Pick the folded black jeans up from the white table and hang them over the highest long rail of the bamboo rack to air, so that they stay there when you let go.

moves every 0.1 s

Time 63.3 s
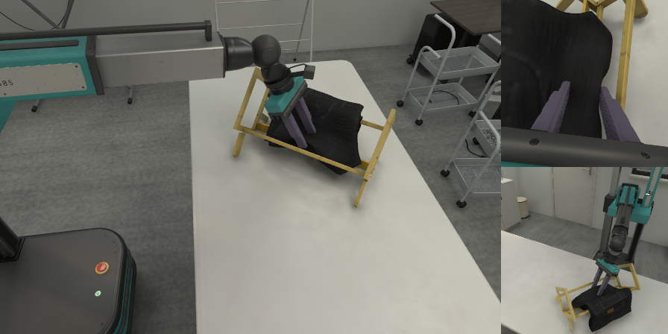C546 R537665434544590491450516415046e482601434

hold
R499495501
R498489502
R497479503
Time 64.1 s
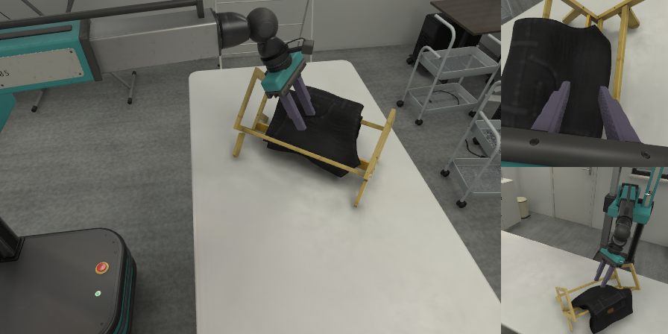C546 R534648435544589491450516415047e479586435

R492451490503500499527
R492449489503500498500
R493449489503500498513
R493450488503500498500
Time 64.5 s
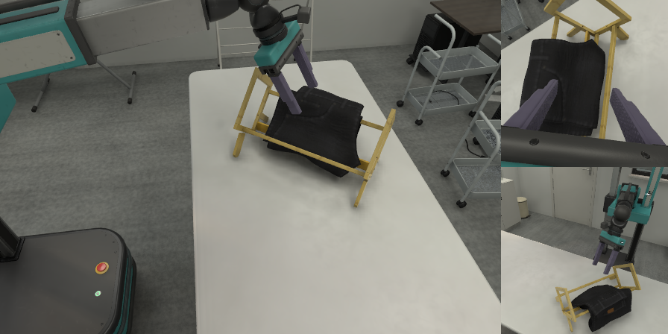C546 R531627431547588495451522416087e474569428

R494454489503500498500
R495466492503500499500
R497478495
R499489497
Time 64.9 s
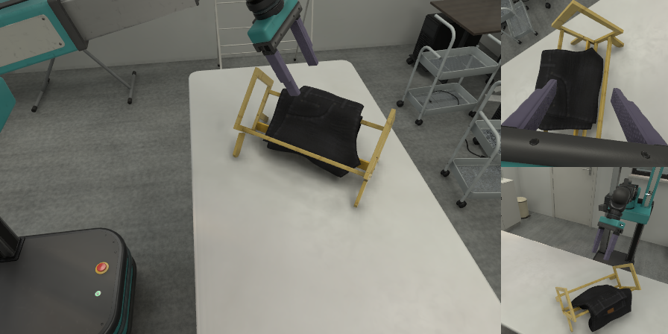C546 R528612427548588499451526417087e471556423

R500497499500500499503
hold
hold
R500500500
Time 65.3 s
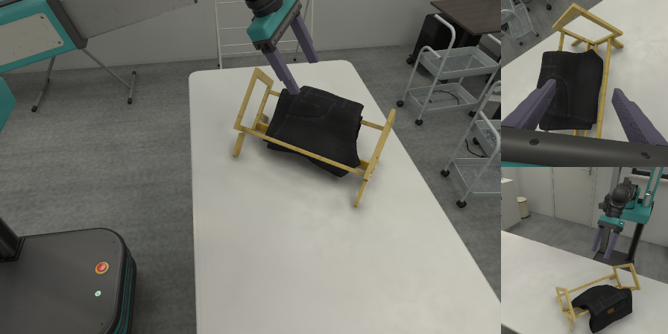C546 R528611427549587499452526417090e470556423

hold
hold
hold
hold
